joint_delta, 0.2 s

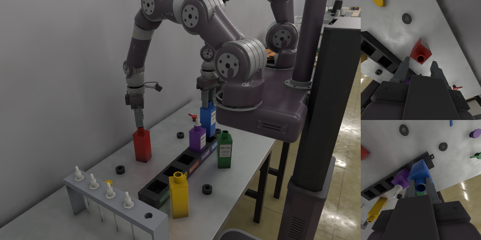R joints -18 11 51 111 -1 8 37, 307 -111 224, 0 0 -100, -32 -95 0, 28. L joints -9 49 21 81 0 29 49, 500 118 194, 0 0 -100, 64 -77 0, 56. Torso joints 869. Base. Camera -178 809 688, 50 -73 -46, -83 -55 -3

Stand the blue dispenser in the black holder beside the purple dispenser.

R497508507496498489505472 B500500500
